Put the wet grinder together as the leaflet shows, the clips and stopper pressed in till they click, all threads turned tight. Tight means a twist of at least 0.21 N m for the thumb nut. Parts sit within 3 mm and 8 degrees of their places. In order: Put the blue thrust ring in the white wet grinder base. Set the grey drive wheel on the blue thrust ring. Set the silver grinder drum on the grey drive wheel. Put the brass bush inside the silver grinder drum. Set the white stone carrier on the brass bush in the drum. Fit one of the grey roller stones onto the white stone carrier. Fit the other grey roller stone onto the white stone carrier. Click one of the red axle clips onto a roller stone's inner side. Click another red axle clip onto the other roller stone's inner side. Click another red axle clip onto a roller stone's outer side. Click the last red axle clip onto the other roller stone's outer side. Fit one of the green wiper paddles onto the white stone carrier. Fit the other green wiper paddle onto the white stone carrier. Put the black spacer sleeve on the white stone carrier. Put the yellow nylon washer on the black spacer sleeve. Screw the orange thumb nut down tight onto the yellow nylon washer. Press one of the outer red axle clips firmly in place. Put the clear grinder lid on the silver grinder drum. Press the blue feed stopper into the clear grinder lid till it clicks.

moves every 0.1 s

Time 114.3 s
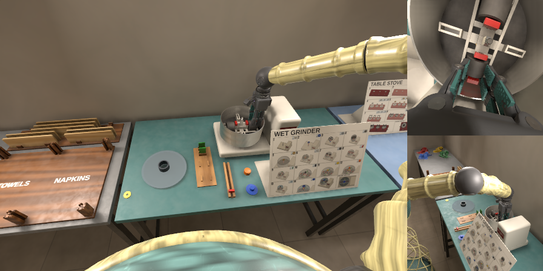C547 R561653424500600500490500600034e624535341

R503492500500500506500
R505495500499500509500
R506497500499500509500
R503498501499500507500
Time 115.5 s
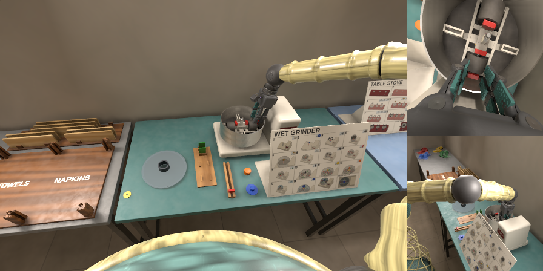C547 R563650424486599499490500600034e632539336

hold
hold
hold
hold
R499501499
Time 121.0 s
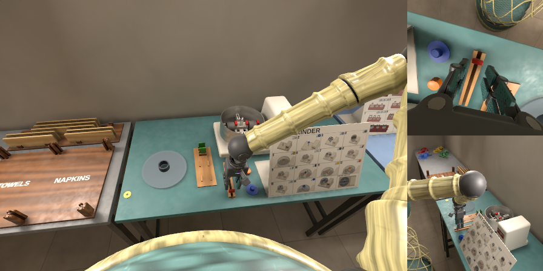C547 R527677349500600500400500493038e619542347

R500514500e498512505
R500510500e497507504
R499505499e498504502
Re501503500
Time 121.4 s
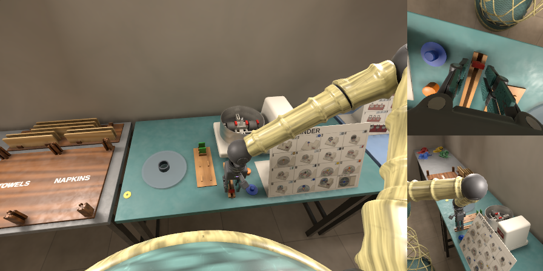C547 R527682348500600500400500494038e618546349

hold
hold
R500500500
hold
R500500500
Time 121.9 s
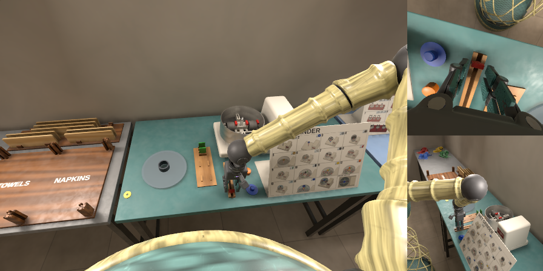C547 R527681348500600500400500494038e619546349

hold
R500500501
hold
R500500500
hold
R500500499500500500462
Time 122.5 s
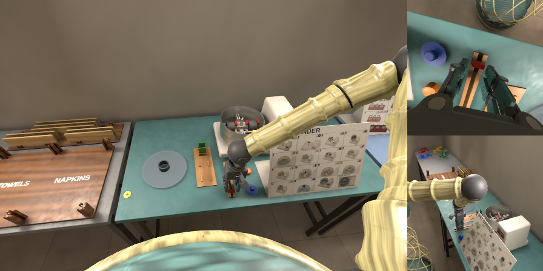C547 R527682349500600500400500494038e619546348

hold
hold
hold
R499496501
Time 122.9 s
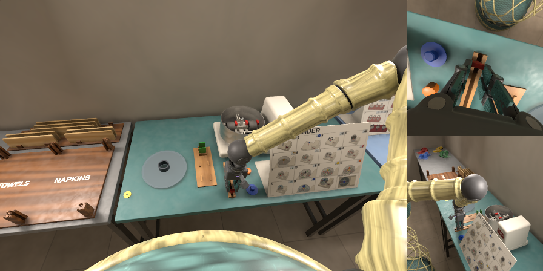C547 R527682349499600500400499494025e619546348

R499490501
R500480506500505500500
R500469516500513500500e509482488
R500460527500521500500e511479485
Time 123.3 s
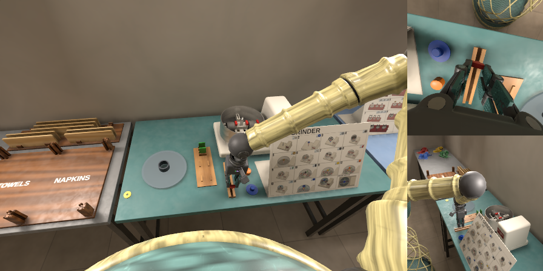C547 R527673352499600501400499503025e621540345

R500456534499527499500e509479486
R500456541499531499500e506480488
R500459545500532500500e501483491
R500463547500532500500e498484494
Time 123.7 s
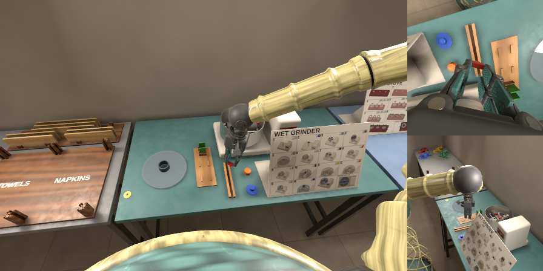C547 R527655369500600500411500546025e624532340

R501466549500532500500e495486497
R501470552500532499500e490488502
R500474554500532499500e485490506
R500479555500532500500e483493508
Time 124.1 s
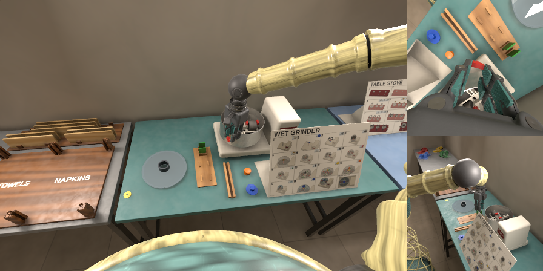C547 R528642391500600499442501582025e620527340

R500484558501532500500e480496511
R501493557501530500500e478501515
R501504553501526499500e476506518
R501514540501518499500
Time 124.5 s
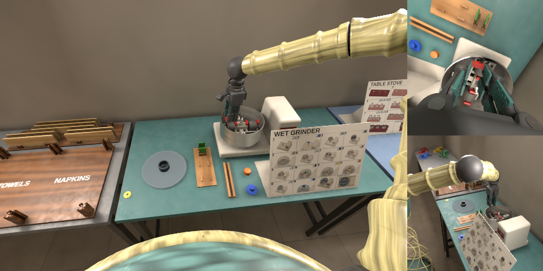C547 R528638415500600499483501599025e611528346

R500522522501508500500
R500523507501502500500
R500519500
R500513499
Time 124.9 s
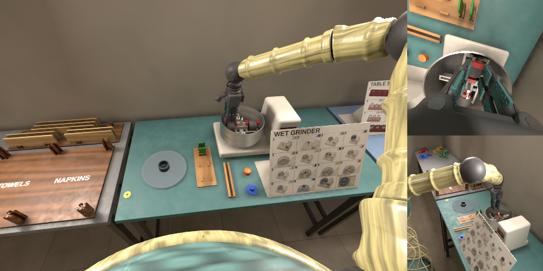C547 R528646421500600500491500600025e607532351

hold
hold
hold
R499500499
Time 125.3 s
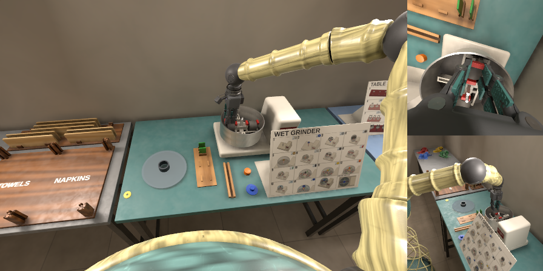C547 R528648421500600500491500600025e607532351

hold
hold
R499500499
hold
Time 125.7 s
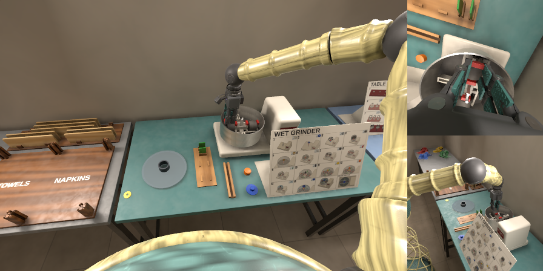C547 R528648421500600500491500600025e606532351

hold
hold
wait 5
R500503500
R500507500
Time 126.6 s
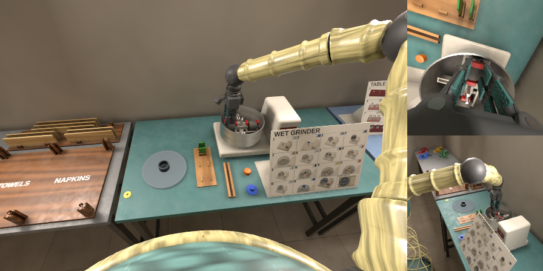C547 R528649421500600500491500600025e606532351

R500509500e501507502
R500507500
R500506500
R499505500
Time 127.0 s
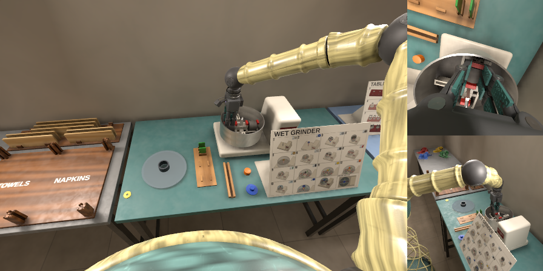C547 R528652421500600500491500600025e606535352

hold
R499501500
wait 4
R500499500
hold
hold
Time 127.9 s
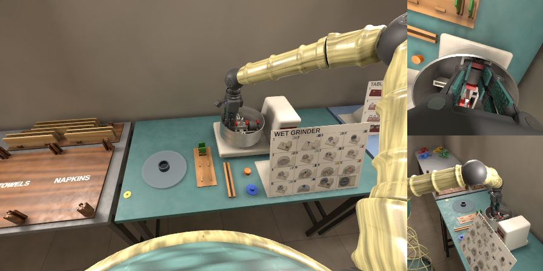C547 R528653421500600500491500600025e606535352

hold
R500499500500500500510
R500499500500500500509
hold
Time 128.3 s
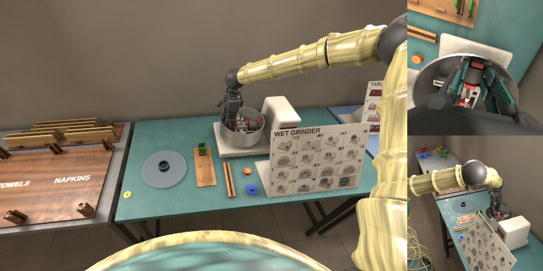C547 R528653421500600500491500600034e606535352

hold
R499498499
R499494499
R497493499500500497500
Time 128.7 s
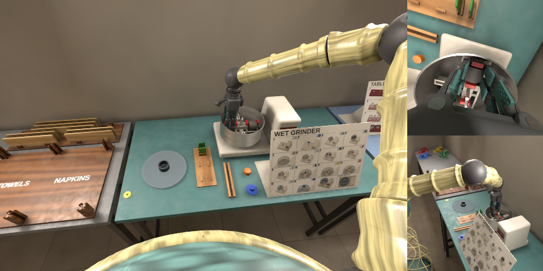C547 R528652421500600500491500600034e606534352

R495494499501500492500
R494496499501499490500
R495496500501499491500
R497498500
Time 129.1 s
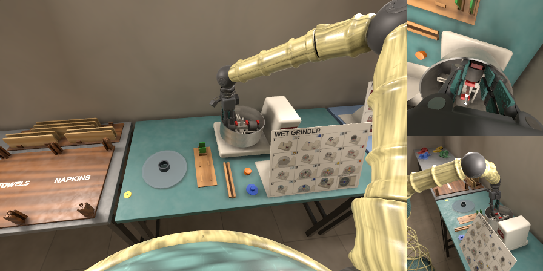C547 R526649421513599502490500599034e598529354

R499499499500500498500
hold
R500500500
Re502504501
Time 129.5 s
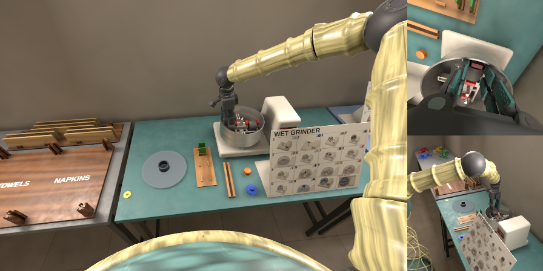C547 R526650421514599501490500599034e596529354

hold
hold
R500500500500500500466
hold
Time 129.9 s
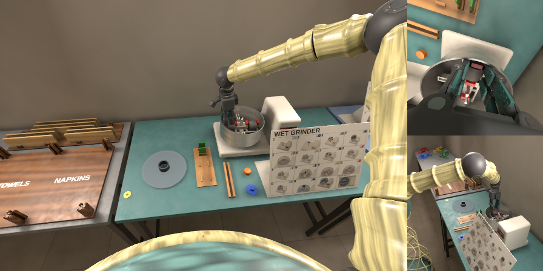C547 R526650421514599501490500599033e597530354

hold
hold
hold
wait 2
R500502500
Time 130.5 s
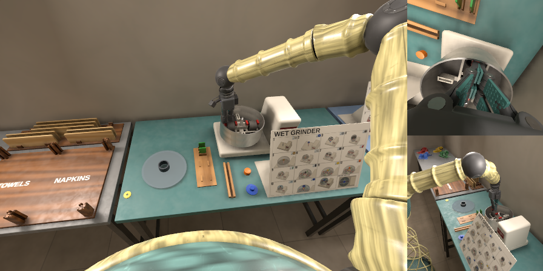C547 R526650421514599501490500599000e597530354

R500504500
R499505499
R499505500
R500505500
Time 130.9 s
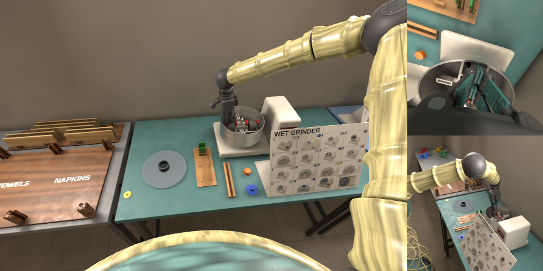C547 R526652421514599501490500599000e596530355

R500505500
R500505500
R500506500
R501508500
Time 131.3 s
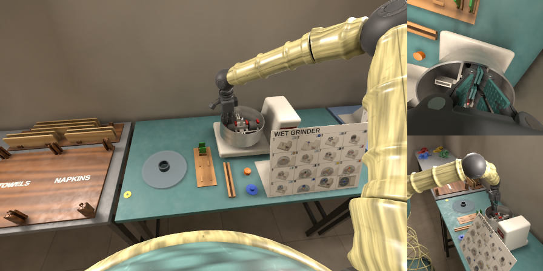C547 R526653421513599502490500599000e596531356

R501510500
R500500501500500500500
R500500500
R500501500500500499500
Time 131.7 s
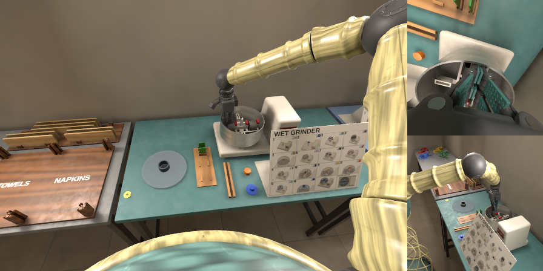C547 R526653421513599502490500599000e596531355

hold
hold
hold
R502493500500501500516
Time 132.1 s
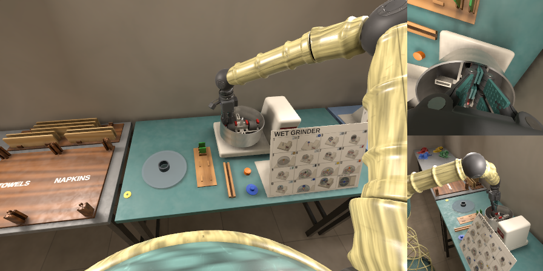C547 R526653421514599502490500599000e596530355

R504484500
R505473500e508487491
R503466497e509485490
R488467488500499501500e504483491
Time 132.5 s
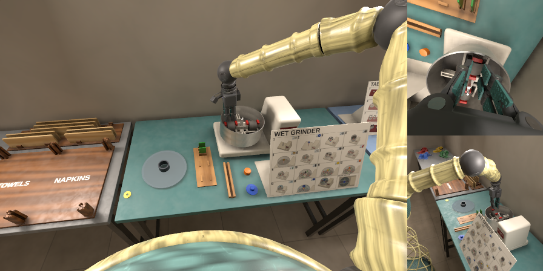C547 R528643421513599502491500600022e599525352

R470477477499499503500e495485495
R456498470499499504500e487494502
R452518467499499504500e482504509
R456535468499500505500e480512514
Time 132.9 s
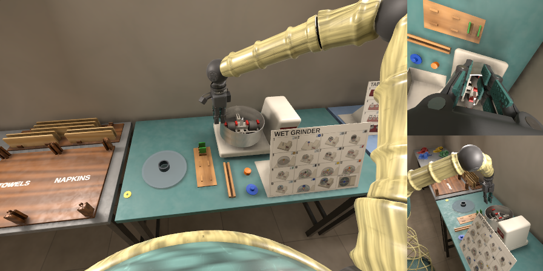C547 R512640409509600501489500599022e594522352

R462543472499500506500e480518516
R469546477499499505500e482523516
R475545481499499505500e484524515
R483535487e489519511
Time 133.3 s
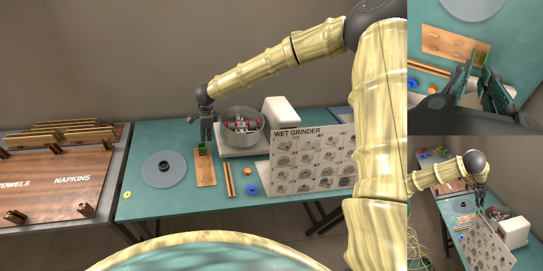C547 R498660399502600500488500599022e586531359

R491522492e492513507
R497510497
hold
R499499500
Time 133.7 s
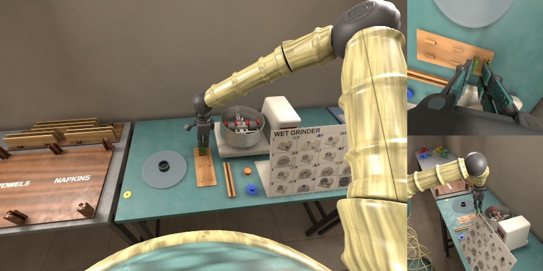C547 R496665397501600500488500599022e583534361

hold
hold
hold
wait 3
R499507499
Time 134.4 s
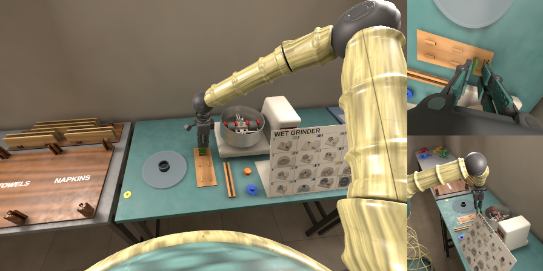C547 R496665397500600500488500599022e583534361

R499515498500501500500
R499520498
R499520500
R499518500e496513505
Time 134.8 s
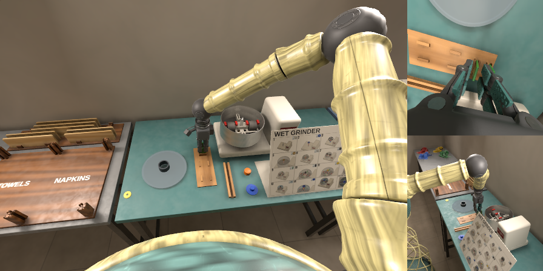C547 R495674396500600500489500599022e580538363

R500514499
R500508499
hold
hold
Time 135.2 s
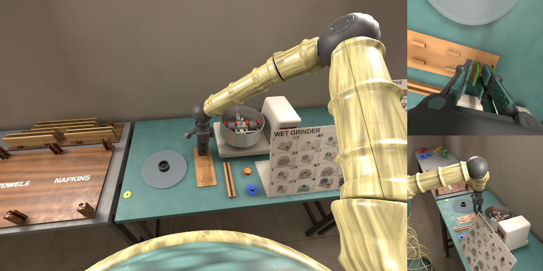C547 R495677396500600500489500599022e580541364

hold
R500500500500500500478
hold
hold
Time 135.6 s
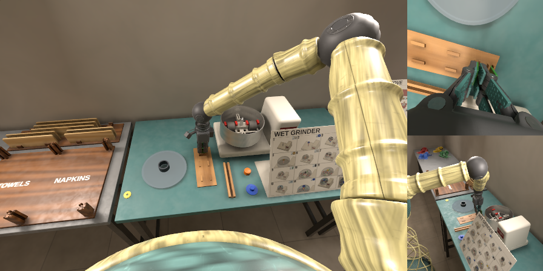C547 R495677396500600500489500599005e580541364

hold
R500498500
R500493500
R501485500500501500500
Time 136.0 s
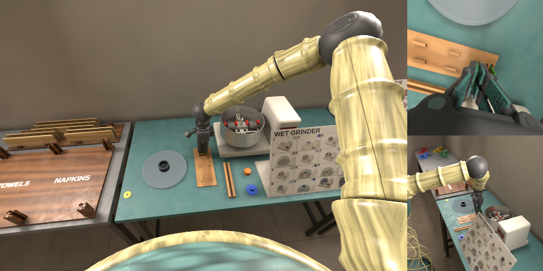C547 R495675396500600500489500599005e580540363

R504473502500505500500e511484492
R509462505500511500500e517478488
R515454508500520500500e520472484
R519449510500528500500e520467481
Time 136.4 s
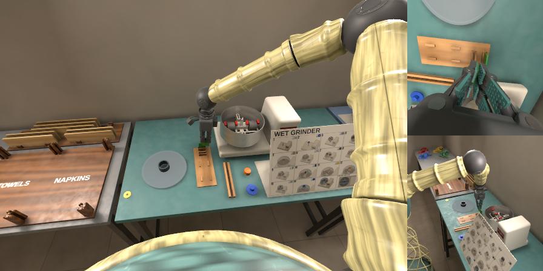C547 R500658399500600501511499599005e586530358

R522448514499532500500e519468480
R523449517499532500500e518470480
R526454522499532499500e516475481
R529461528499533499500e513481484
